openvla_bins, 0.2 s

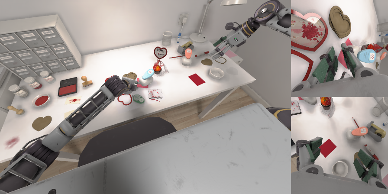R 407 -270 633, -40 28 87, 53 -71 47, 100. L -70 -78 698, 26 -14 96, 29 -93 -21, 22. Camera 573, 0 -55 -83

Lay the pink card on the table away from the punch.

128 128 128 128 128 128 228 129 127 128 153 136 122 0
